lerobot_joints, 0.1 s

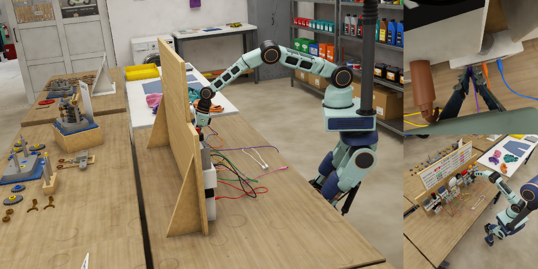R joints -18 60 -13 67 27 34 -29, 745 162 67, 35 14 -93, 40 -92 1, 10. Torso joints 357. Base. Camera 230 2095 855, 22 -91 -34, -98 -20 -10
{"j1.pos": -18.2, "j2.pos": 60.4, "j3.pos": -13.1, "j4.pos": 66.5, "j5.pos": 26.6, "j6.pos": 34.4, "j7.pos": -29.2, "grip.pos": 8, "t1.pos": 357.1, "forward.pos": 0.0, "left.pos": 0.0, "turn_left.pos": 0.0}

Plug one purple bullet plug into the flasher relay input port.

{"j1.pos": -18.4, "j2.pos": 61.7, "j3.pos": -14.0, "j4.pos": 63.0, "j5.pos": 26.3, "j6.pos": 37.0, "j7.pos": -27.5, "grip.pos": 0, "t1.pos": 357.3, "forward.pos": -0.1, "left.pos": 0.0, "turn_left.pos": 0.0}
